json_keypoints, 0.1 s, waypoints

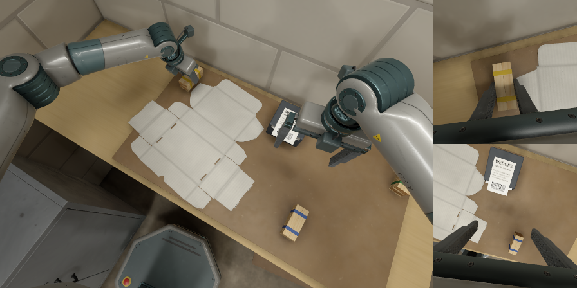R 601 -307 239, 0 0 -100, 0 -100 0, 128. L 829 133 48, 30 -7 -95, -24 -97 -1, 40. Base. Camera 354 -176 764, 33 15 -93, 37 -93 -1
{"right": {"points": [600.9, -306.6, 359.3, 600.6, -232.5, 239.4, 600.6, -380.5, 239.2]}, "left": {"points": [793.2, 141.4, 162.4, 822.3, 104.2, 48.1, 836.6, 162.4, 48.5]}, "base": [0.0, 0.0, 0.000]}

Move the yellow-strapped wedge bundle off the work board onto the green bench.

{"right": {"points": [600.9, -305.9, 359.5, 600.7, -231.9, 239.5, 600.7, -379.9, 239.5]}, "left": {"points": [785.8, 169.5, 204.1, 816.1, 137.8, 90.0, 827.2, 182.6, 89.9]}, "base": [-0.6, 0.1, 0.000]}
